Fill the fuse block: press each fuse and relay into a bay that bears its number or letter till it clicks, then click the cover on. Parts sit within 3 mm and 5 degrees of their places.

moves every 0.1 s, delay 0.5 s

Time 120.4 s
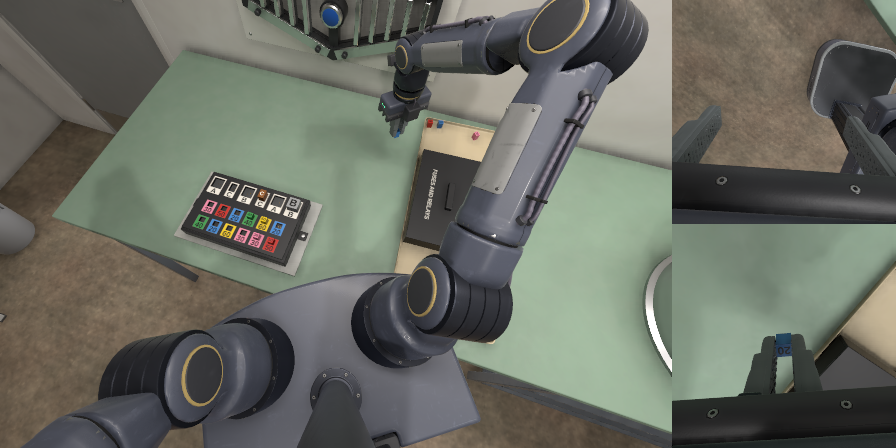C566 R536660388500600500589500546013e565555332 L374599256500600500594500535110e426542197 E485566

R442499469499461500500
R442500469500461500500
R442499470500462501500
R445499470500463501500
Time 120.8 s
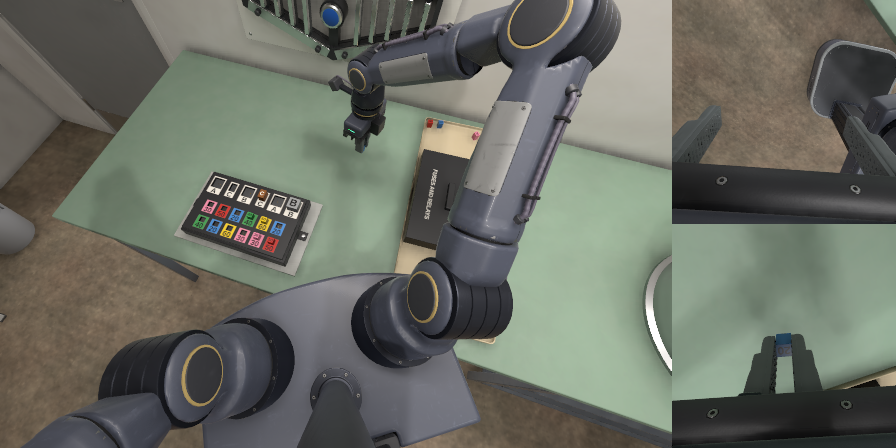C566 R512660376501600500551499586013e558554334 L374599256500600500594500535110e426542197 E485566

R445499470500462500500
R444500469500462500500e460517508
R442500469500462501500e458519506
R443500469500462501500e456519503
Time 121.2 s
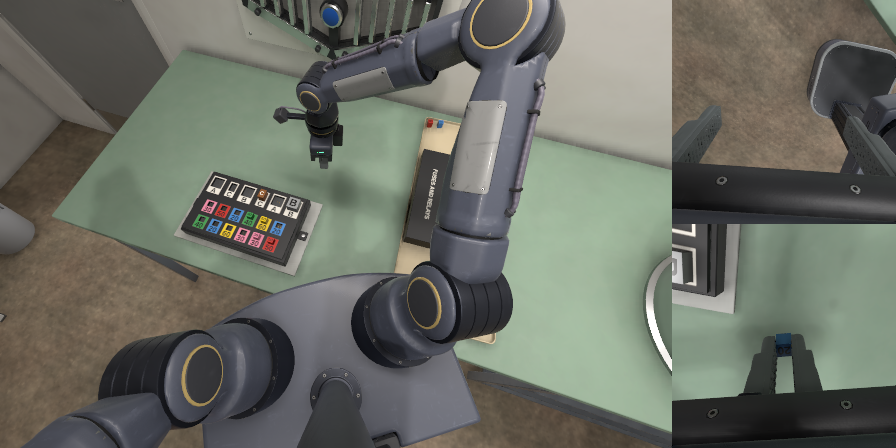C566 R488660363500600500498500600013e547557338 L374599256500600500594500535110e426542197 E485566

R443501470500461501500e453520499
R451507473500466501500e457521497
R463514479500475501500e465522497
R478516488501485501500e477518499
